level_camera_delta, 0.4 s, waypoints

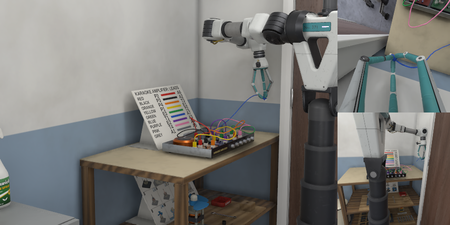R 495 300 2586, 12 99 -5, -67 12 73, 7, tips 0 -7 197, 11 3 199, -11 3 199. Base. Camera 1345, 0 15 99, 100 0 0

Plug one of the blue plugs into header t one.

R452504507509563502493t500503499i487495495m514495495 B500500500
